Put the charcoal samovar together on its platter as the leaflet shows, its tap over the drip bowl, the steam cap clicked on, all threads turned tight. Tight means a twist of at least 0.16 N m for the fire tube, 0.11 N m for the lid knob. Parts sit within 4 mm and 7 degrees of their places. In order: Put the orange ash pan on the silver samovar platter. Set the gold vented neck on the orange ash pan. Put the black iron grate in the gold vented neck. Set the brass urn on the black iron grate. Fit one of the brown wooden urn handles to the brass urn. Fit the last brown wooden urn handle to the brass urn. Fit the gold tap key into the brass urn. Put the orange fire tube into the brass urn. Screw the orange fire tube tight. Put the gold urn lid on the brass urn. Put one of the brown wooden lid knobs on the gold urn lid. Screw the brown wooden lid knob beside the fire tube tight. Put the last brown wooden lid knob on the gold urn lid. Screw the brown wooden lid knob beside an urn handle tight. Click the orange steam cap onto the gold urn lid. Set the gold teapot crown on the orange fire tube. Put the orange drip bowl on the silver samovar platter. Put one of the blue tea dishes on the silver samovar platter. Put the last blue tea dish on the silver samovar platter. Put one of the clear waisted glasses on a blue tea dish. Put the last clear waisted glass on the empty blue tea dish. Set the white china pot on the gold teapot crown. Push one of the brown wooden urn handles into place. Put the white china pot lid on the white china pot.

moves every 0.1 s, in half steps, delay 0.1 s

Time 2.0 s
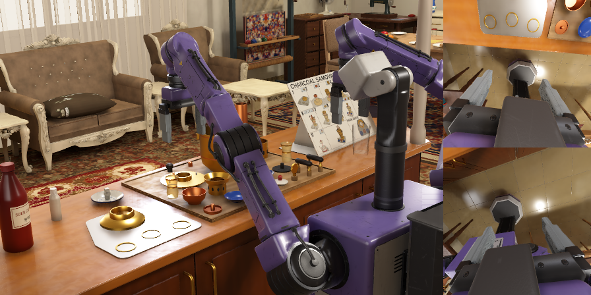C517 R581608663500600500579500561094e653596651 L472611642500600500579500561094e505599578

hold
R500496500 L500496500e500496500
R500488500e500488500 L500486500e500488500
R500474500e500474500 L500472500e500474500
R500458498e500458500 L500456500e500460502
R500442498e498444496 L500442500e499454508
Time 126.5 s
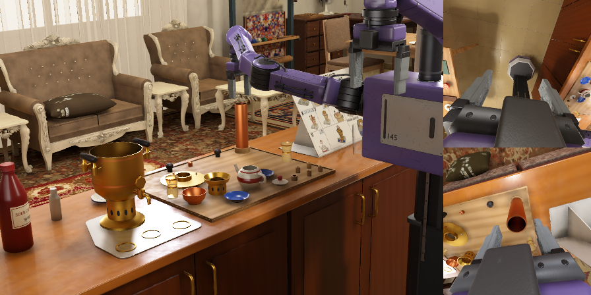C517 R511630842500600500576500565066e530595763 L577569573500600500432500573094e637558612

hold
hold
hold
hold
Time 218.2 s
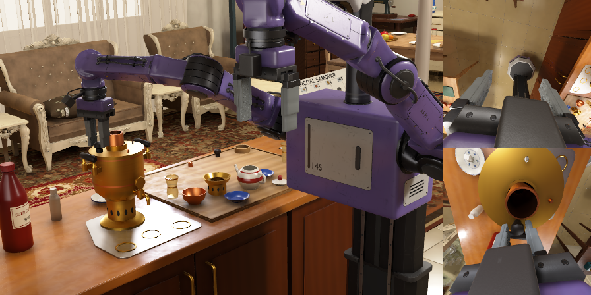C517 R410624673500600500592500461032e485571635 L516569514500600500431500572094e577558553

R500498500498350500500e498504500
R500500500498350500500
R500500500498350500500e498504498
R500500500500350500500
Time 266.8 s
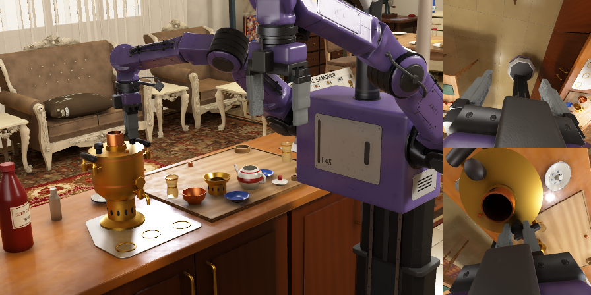C517 R430624692500600500473500596024e501558648 L522569522500600500432500573094e583557561

R500504502500652500500e491518485
R500504502500652500500
R500504502500652500500e491516489
R500504502500652500500
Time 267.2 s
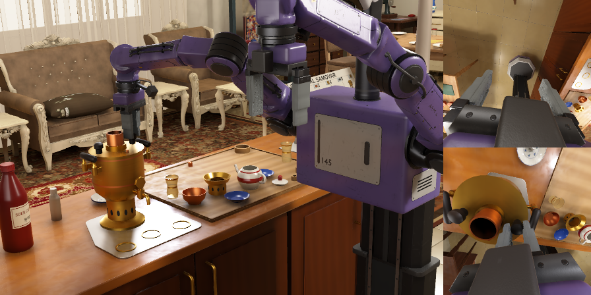C517 R430624692500600500550500587024e500560646 L522569523500600500432500573094e583557561

R500504502500652498500e493516490
R500504502500652500500
R500504502500650500500e493514490
R500504502500650500500
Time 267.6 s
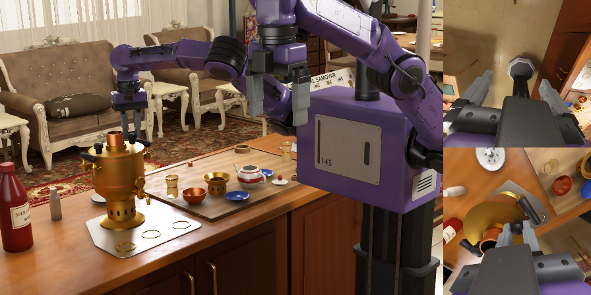C517 R430624692500600500597500524024e500562645 L522569522500600500432500573094e583558561

R500504502500650500500e493512490
R500504502500652500500
R500504502500652500500e493512492
R500504502500652500500
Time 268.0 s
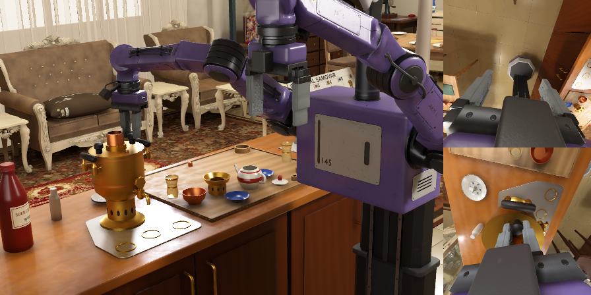C517 R430624692500600500585500447024e499563644 L522569522500600500432500573094e583557561

R500504502500634500500e496510494
R500504502500594500500
hold
hold
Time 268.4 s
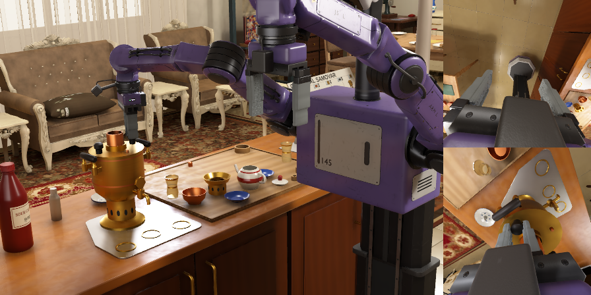C517 R430624692500600500528500404024e498564643 L522569522500600500432500573094e583557561

hold
hold
R500500502
hold
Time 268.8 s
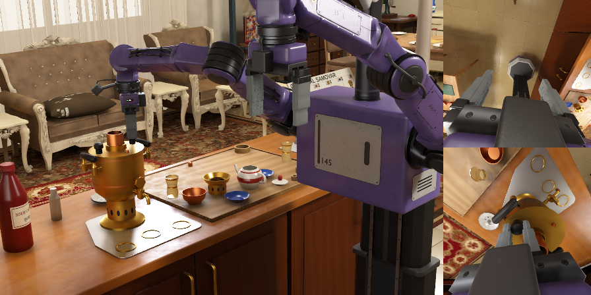C517 R430624692500600500520500402024e498564643 L522569522500600500432500573094e583557561

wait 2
R500500500500500500510
R500500500500500500508
hold
R500500500500472500500
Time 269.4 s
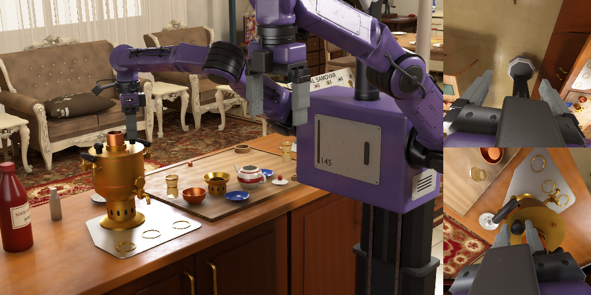C517 R430624692500600500520500402032e498564643 L522569523500600500432500573094e583557561

R500502500500430500500e500498502
R500500500500388500500
R500500500500362500500e502494504
R500498500500354500500
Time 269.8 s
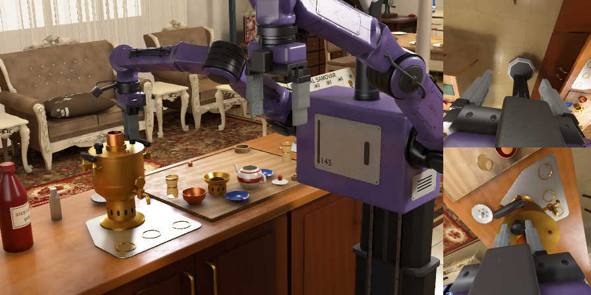C517 R430624692500600500553500415032e498564643 L522569523500600500432500573094e583557561

R500498500500350500500e502492506
R500498500500350500500
R500500500500350500500e502494506
R502500500500350500500
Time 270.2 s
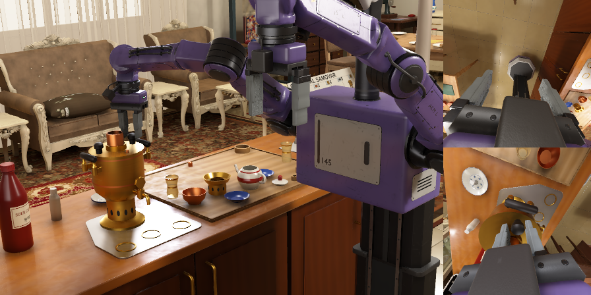C517 R430624692500600500598500479032e499562644 L522569523500600500432500573094e583557561

R502500500500350500500e503492508
R500500500500350500500
R500500502500350500500e503490508
R500500500500350500500
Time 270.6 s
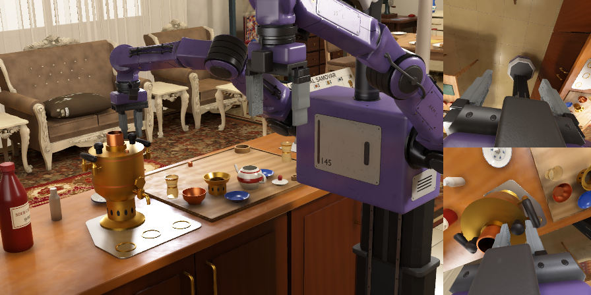C517 R430624692500600500583500555032e500561645 L522569522500600500432500573094e583557561

R502500500500350500500e503490510
R502500500500350500500
R500500500500350500500e505488512
R500500500502350500500
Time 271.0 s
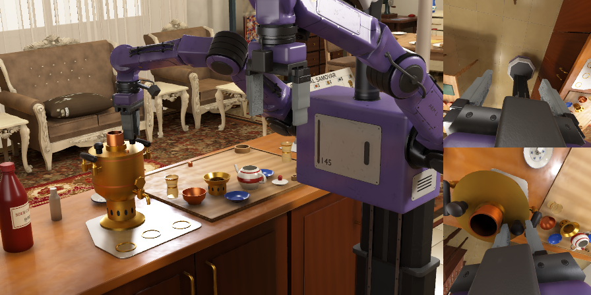C517 R430624692500600500518500598032e501559647 L522569523500600500432500573094e583557561

R500500500502350500500e505486514
R500500500502350500500
R500498500500350500500e507484517
R500498500500348500500
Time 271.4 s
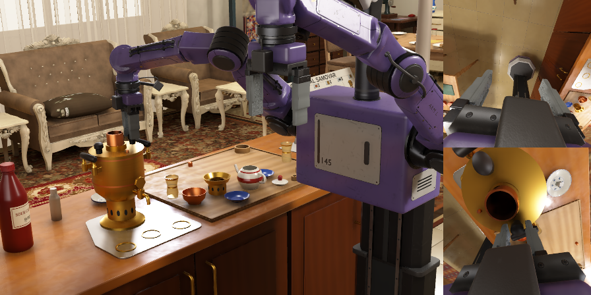C517 R430624692500600500442500582032e502556649 L522569523500600500432500573094e583557561

R500498500500348500500e508484519
R500500500500350500500
R500500500500350500500e510482523
R500500500500350500500
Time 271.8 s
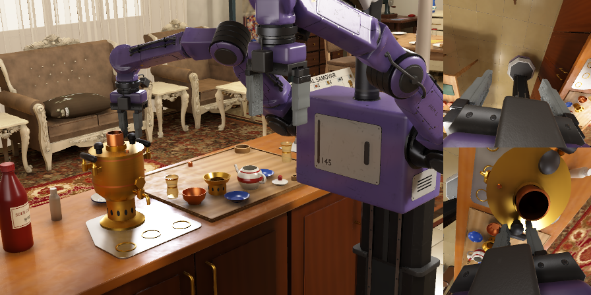C517 R430624692500600500401500515032e503554653 L522569523500600500432500573094e583557561

R502500500500350500500e510480527
R502500500500350500500
R502500500500350500500e512480531
R500498500500378500500
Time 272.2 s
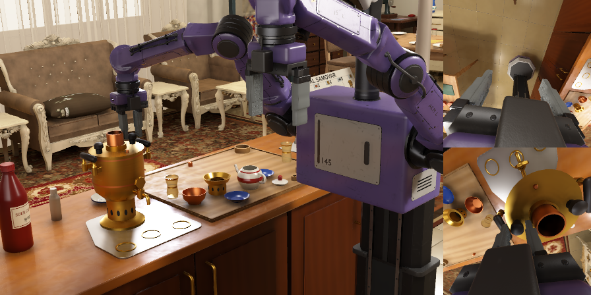C517 R430624692500600500421500439032e504550657 L522569523500600500432500573094e583557561

R500500500500420500500
hold
R500500500500488502468
hold
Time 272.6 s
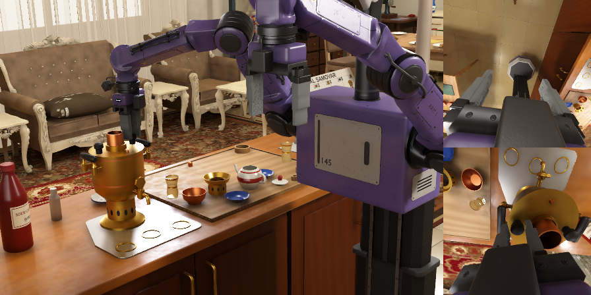C517 R430624692500600500455500411029e505548661 L522569523500600500432500573094e583557561

hold
hold
hold
R500500500500528500500
R500500500500570500500e492512481
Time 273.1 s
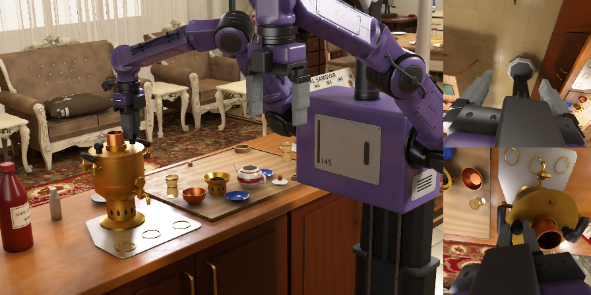C517 R430624692500600500455500411024e506548661 L522569523500600500432500573094e583557561

R500500500500612500500
R500502500500638500500e487522463
R500502500500646500500
R500502500500650500500e487524465
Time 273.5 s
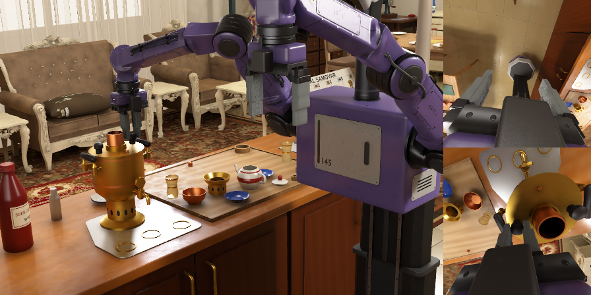C517 R430624692500600500414500448024e505550658 L522569523500600500432500573094e583557561

R500502500500650500500
R500502500500650500500e490524471
R500502500500650500500
R500502500500650500500e490522475
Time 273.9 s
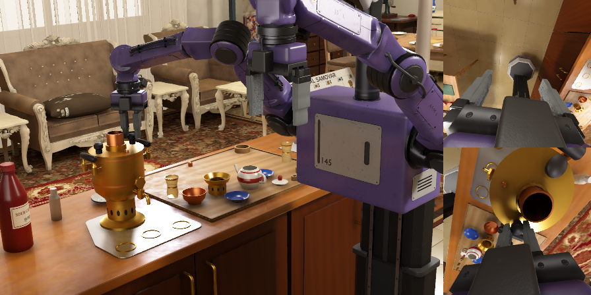C517 R430624692500600500403500525024e503553653 L522569522500600500432500573094e583557561

R500502500500650500500
R498502500500650500500e490520477
R498502500500650500500
R498502502500650500500e490520481
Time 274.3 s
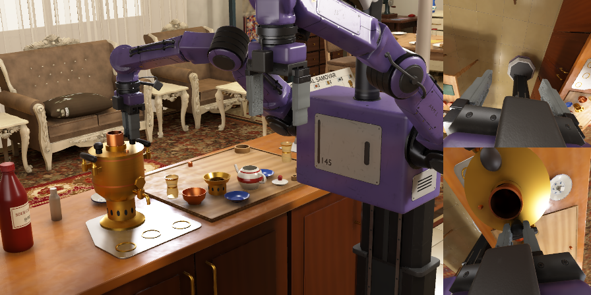C517 R430624692500600500451500587024e502556650 L522569522500600500432500573094e583557561

R498502502500650500500
R500502502500650500500
R500502500500650500500e495516486
R500502500500650500500
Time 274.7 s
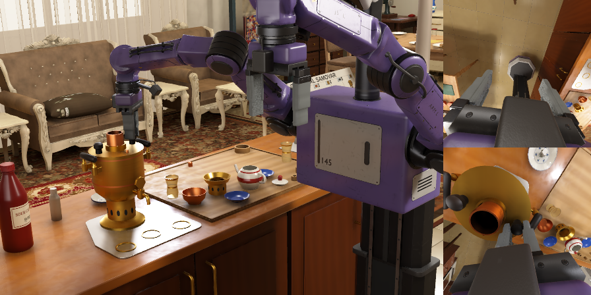C517 R430624692500600500528500596024e500559647 L522569522500600500432500573094e583557561

R500502500500652500500e493518486
R500502502500652500500
R500502502500652500500e493514488
R500502502500650500500
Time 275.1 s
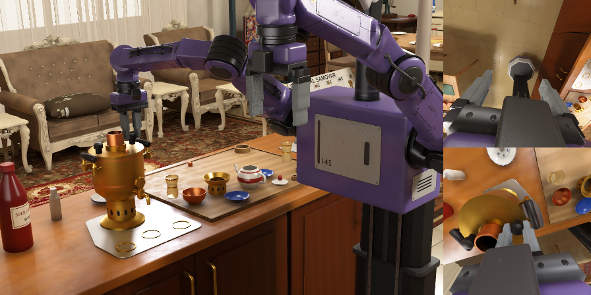C517 R430624692500600500589500546024e500561645 L522569522500600500432500573094e583558561

R500502502500650500500e493512490
R500502502500650500500
R500502502500650500500e493512492
R500502502500650500500
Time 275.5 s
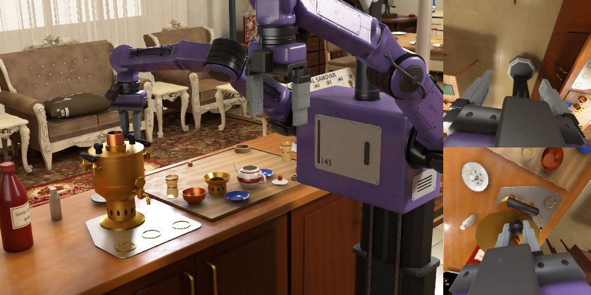C517 R430624692500600500595500468024e499563644 L522569522500600500432500573094e583557561

R500502502500650500500e495512492
R500502502500650500500
R500502500500624500500
R500502500500580500500
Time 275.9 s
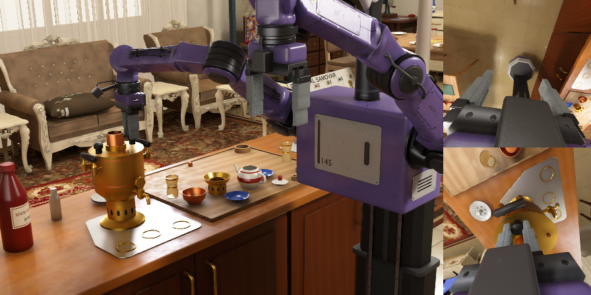C517 R430624692500600500543500410024e498564643 L522569522500600500432500573094e583557561

Re498506496
hold
hold
hold
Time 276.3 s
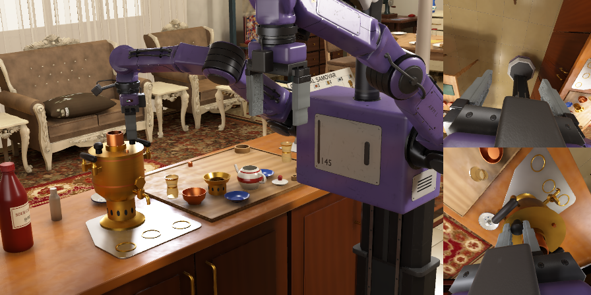C517 R430624692500600500519501402024e498564643 L522569522500600500432500573094e583558561

R502502500498500500510
R502502500498500500508
hold
R500500500500498500500
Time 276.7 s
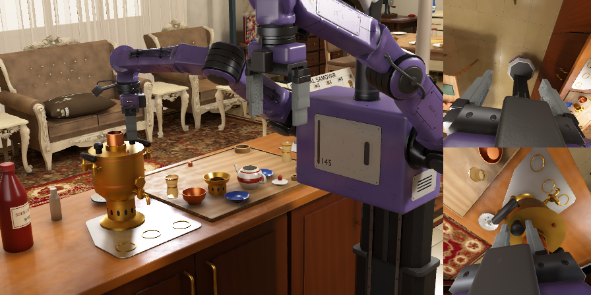C517 R430624692500600500519500402032e498565643 L522569523500600500432500573094e583558561

R500500500500488500500
R500498500500450500500
R500498500500408500500e500496502
R500496500500372500500
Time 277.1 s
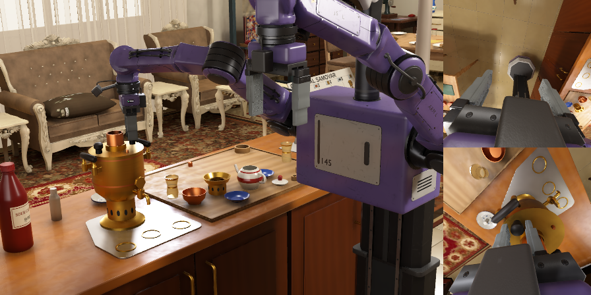C517 R430624692500600500530500405032e498564643 L522569522500600500432500573094e583558561

R500496502500356500500e502494502
R500498500500352500500
R500498500500350500500e504494506
R500500500500350500500
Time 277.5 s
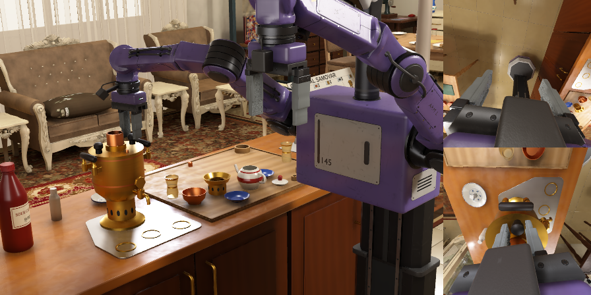C517 R430624692500600500587500451032e499563644 L522569523500600500432500573094e583557561

R500500500500350500500e504494506
R500500500500350500500
R502500500500350500500e504490506
R502500500500350500500
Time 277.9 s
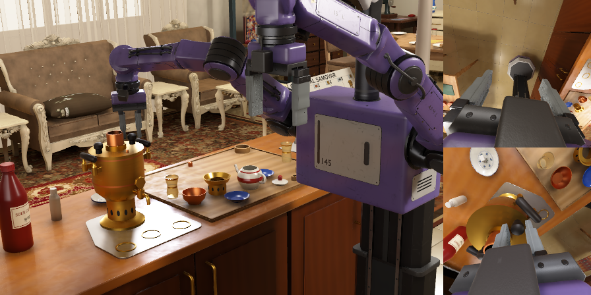C517 R430624692500600500596500528032e499562645 L522569522500600500432500573094e583558561

R502500502500350500500e505490508
R500500500500350500500
R500500500500350500500e505490510
R500500500500350500500
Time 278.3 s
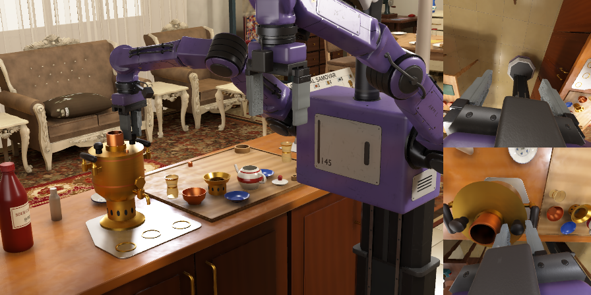C517 R430624692500600500547500588032e500560646 L522569523500600500432500573094e583557561

R500500500500350500500e505488510
R500498500500348500500
R500498500500348500500e505486512
R500498500500350500500
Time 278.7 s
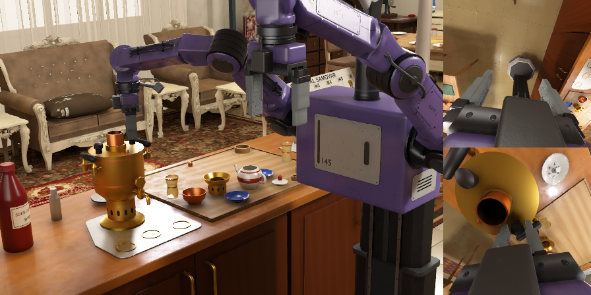C517 R430624692500600500469500595032e501558648 L522569523500600500432500573094e583557561

R500500500500350500500e507486515
R500500500500350500500
R500500500500350500500e510484519
R500500500500350500500
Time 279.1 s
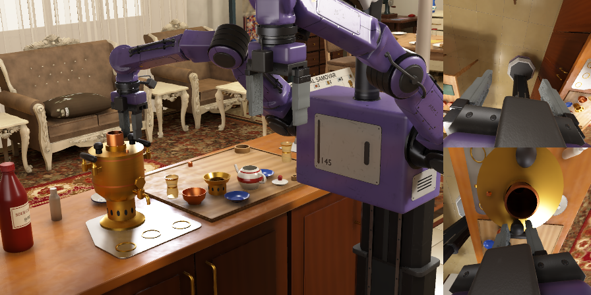C517 R430624692500600500410500543032e502555651 L522569523500600500432500573094e583557561

R502500500500350500500e510480523
R502500500500350502500
R502498500500350500500e512480527
R500498500500350500500
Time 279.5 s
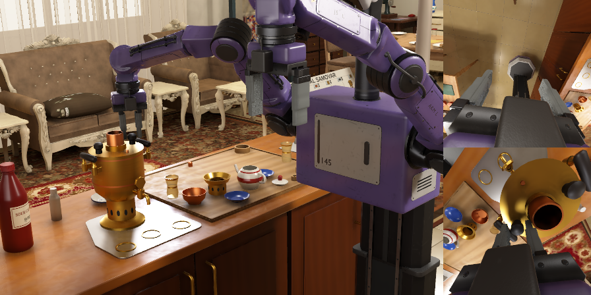C517 R430624692500600500406500465032e504552655 L522569523500600500432500573094e583557561

R500500500500360500500e508482531
R498500500500398500500
R500500500
R500500500500476500500
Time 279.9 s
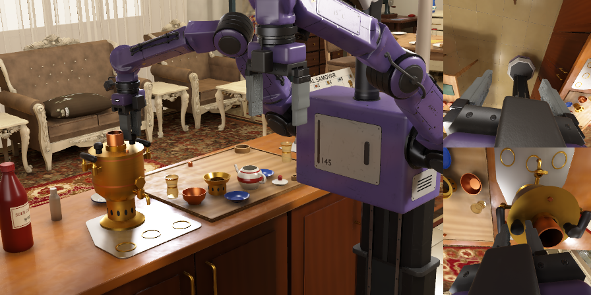C517 R430624692500600500450500413032e505549660 L522569523500600500432500573094e583557561

R500498500500494500468
hold
hold
hold
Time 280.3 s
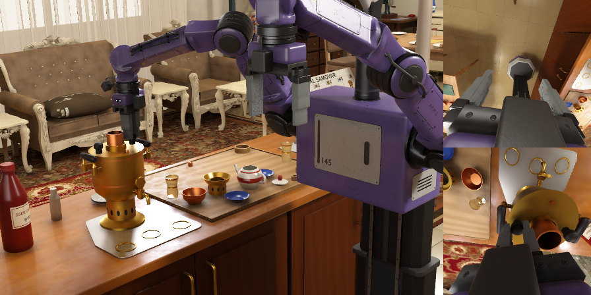C517 R430624692500600500455500411024e505549661 L522569523500600500432500573094e583557561

R500500500500510502500
R502500500500548502500
R502502500500592500500e494516472
R502502500500628500500
R500502500500644500500e487526463
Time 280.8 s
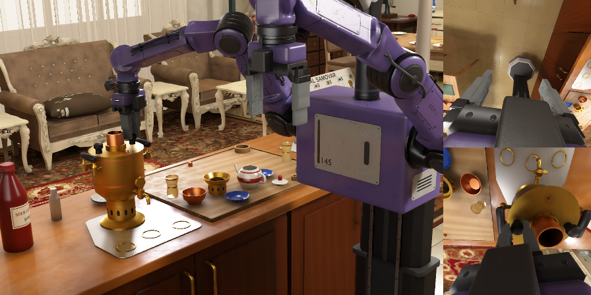C517 R430624692500600500440500420024e505549659 L522569523500600500432500573094e583557561

R500504500500648500500
R500504500500650500500e487524467
R500504500500650500500
R500504500500650500500e488522471
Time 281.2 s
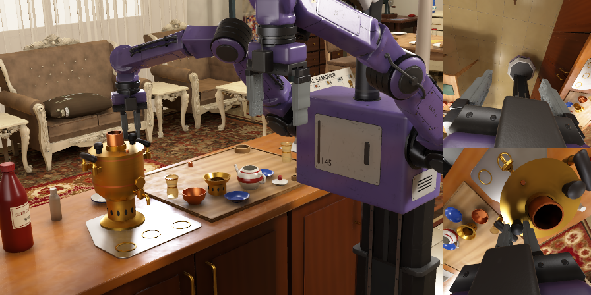C517 R430624692500600500401500485024e503553654 L522569522500600500432500573094e583558561

R500504500500650500500
R500504500500650500500e490522477
R500504500500650500500
R498504500500650500500e490522481
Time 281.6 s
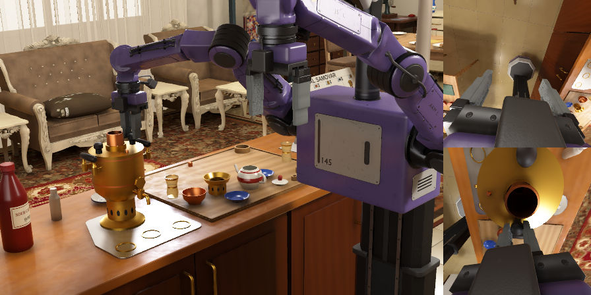C517 R430624692500600500421500561024e502556650 L522569522500600500432500573094e583557561

R498504500500650500500
R498504500500650500500e491520483
R498504500500650500500
R498504500500652500500e493516485
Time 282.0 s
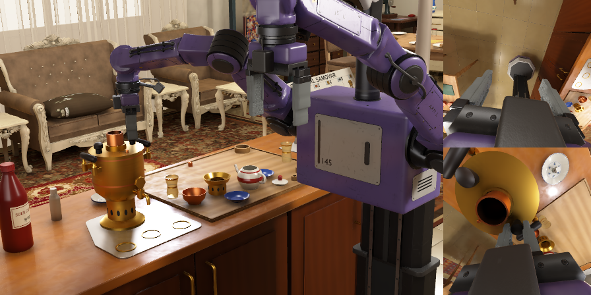C517 R430624692500600500488500599024e501558648 L522569522500600500432500573094e583557561

R498504500500652500500
R498504502500652500500e493516486
R498504502500650500500
R498504502500650500500e493516488
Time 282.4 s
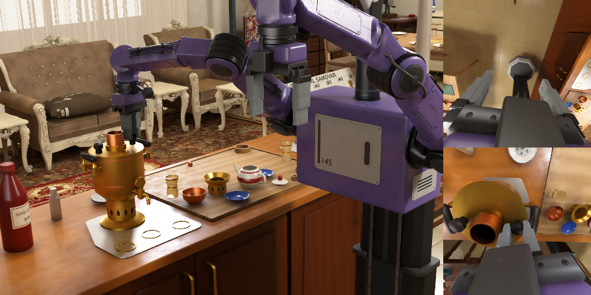C517 R430624692500600500564500577024e500560646 L522569523500600500432500573094e583557561

R500504500500650500500
R500504502500650500500e495512490
R500504502500650500500
R500504502500650500500e493512492
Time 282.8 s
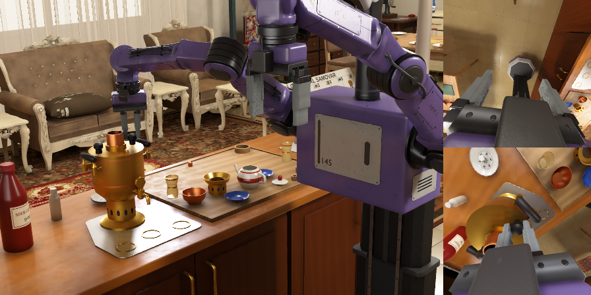C517 R430624692500600500600500508024e499562645 L522569522500600500432500573094e583557561

R500504502500650500500
R500504502500650500500e495512492
R500504500500652500500
R500504500500642500500e495510492
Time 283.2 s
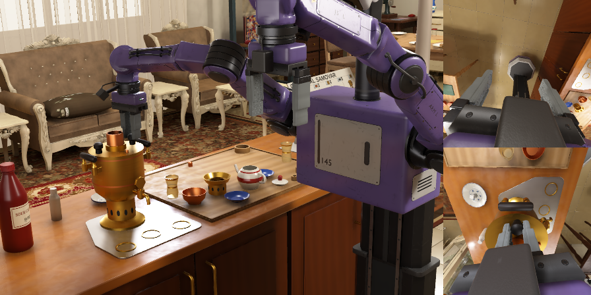C517 R430624692500600500575500434024e499563644 L522569522500600500432500573094e583557561

R500504500500602500500
R500504500500558500500
hold
hold
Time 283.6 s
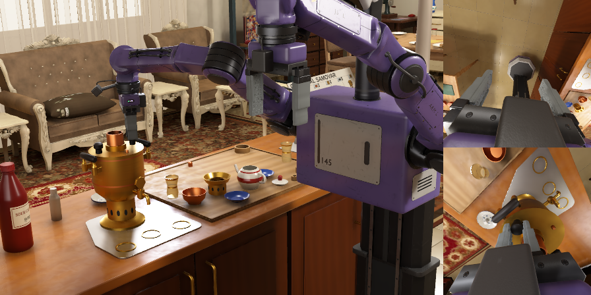C517 R430624692500600500523500403024e498564643 L522569523500600500432500573094e583557561

hold
R500504500500500500510
R500504500500500500508
R500502500500498500500
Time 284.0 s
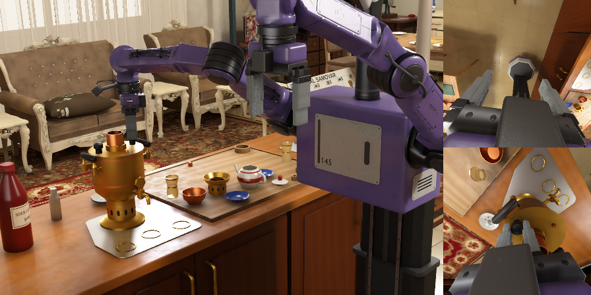C517 R430624692500600500519501402030e498565643 L522569522500600500432500573094e583557561

R500500500500470500500
R502496502500428500500e500496504
R502496500500388500500
R502496500500364500500e500494506
